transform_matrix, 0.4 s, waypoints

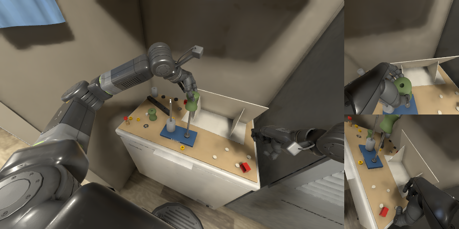R 418 -188 1073, 0 0 -100, 84 55 0, 26, tips 16 18 107, 17 75 108, 6 43 74, -10 40 66, -21 39 60. L 494 115 1194, 6 -47 -88, -98 -17 2, 50, tips 15 -15 124, 21 -79 125, 4 -81 126, -12 -76 122, -28 -77 109. Base. Head 23 44. Camera 68 32 1481, 66 29 -70, 40 -92 0
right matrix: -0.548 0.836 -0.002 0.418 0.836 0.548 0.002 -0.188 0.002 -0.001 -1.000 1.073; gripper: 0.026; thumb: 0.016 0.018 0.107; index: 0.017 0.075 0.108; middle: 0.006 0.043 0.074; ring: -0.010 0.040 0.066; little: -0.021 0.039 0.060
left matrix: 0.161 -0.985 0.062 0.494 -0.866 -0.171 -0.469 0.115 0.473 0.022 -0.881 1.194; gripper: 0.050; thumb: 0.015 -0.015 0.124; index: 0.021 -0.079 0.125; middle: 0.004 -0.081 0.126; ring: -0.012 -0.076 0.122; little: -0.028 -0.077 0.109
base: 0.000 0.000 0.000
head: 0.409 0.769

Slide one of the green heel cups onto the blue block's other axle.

right matrix: -0.548 0.836 -0.002 0.418 0.836 0.548 0.000 -0.188 0.001 -0.001 -1.000 1.073; middle: 0.006 0.044 0.074; ring: -0.010 0.040 0.065
left matrix: 0.162 -0.985 0.061 0.494 -0.866 -0.171 -0.469 0.115 0.473 0.023 -0.881 1.040; gripper: 0.035; thumb: 0.017 -0.037 0.120; index: 0.020 -0.067 0.124; middle: 0.004 -0.072 0.123; ring: -0.013 -0.073 0.121; little: -0.028 -0.076 0.109
